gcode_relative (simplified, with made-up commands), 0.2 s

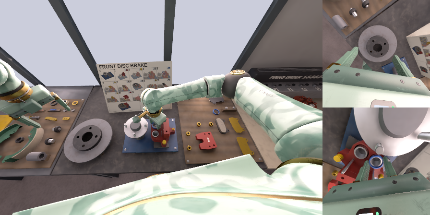R 385 -39 75, 0 -1 -100, 83 56 -1, 39. L 431 367 224, -1 0 -100, 57 -82 0, 100. Base. Head -12 54. Camera 119 -15 595, 57 -12 -81, -21 -98 0

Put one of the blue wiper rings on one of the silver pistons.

T1 G91 G1 X0.1 Y0.0 Z0.0 A0.1 B0.3 C0.0 S0.5
